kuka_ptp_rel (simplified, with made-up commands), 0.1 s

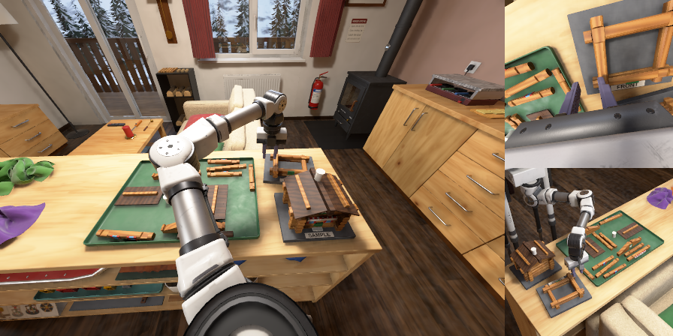R joints -34 102 88 82 79 94 -44, 813 -83 97, 1 0 -100, -9 -100 0, 33. Torso joints 532. Base. Camera 253 -1 530, 74 -1 -67, -2 -100 0

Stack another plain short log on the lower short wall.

PTP_REL {A1 -3.31, A2 -0.42, A3 0.01, A4 3.30, A5 0.26, A6 -0.62, A7 -1.61}
GRIP(0.0)
